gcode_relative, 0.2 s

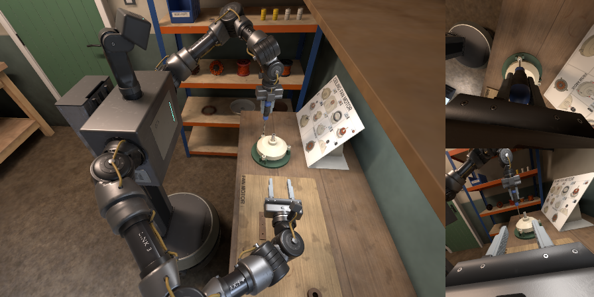R 551 -149 1010, 0 100 -1, 100 0 0, 50. L 522 248 1023, 0 0 -100, 99 16 0, 29. Base. Camera 421 -573 1628, -10 68 -73, 99 10 -4

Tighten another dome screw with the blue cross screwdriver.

T2 G91 G1 X0.4 Y-0.1 Z-0.3 A0.0 B0.0 C24.0 S0.0
